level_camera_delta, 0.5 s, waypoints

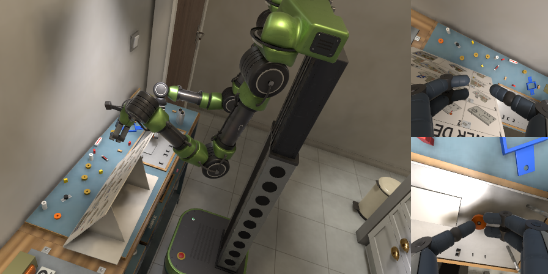R -49 975 1156, -1 100 3, -10 -3 99, 11, tips 0 -15 129, 12 14 131, -12 14 130. L -174 710 826, -41 91 10, -7 -15 99, 29, tips 0 24 129, 12 -22 131, -12 -22 131. Base. Camera 1021, 13 62 77, 98 -21 0

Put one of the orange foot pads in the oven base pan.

R500514500500500500489t500504497i500497499m500498499 L500500500499500500501t500500500i500500499m500500499 B500499500
